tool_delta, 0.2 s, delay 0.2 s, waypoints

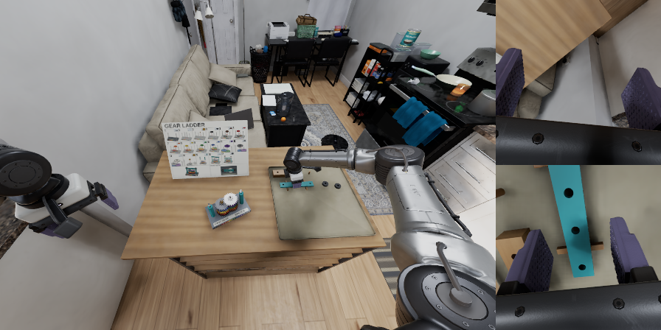R 239 686 475, 25 97 2, 7 0 -100, 56. L -378 375 161, 0 100 0, -77 0 -64, 94. Base. Head -40 50. Camera 750, 0 77 64, 100 0 0

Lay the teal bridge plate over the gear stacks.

R513495509499500502500 L500500501 B500500500 E500500
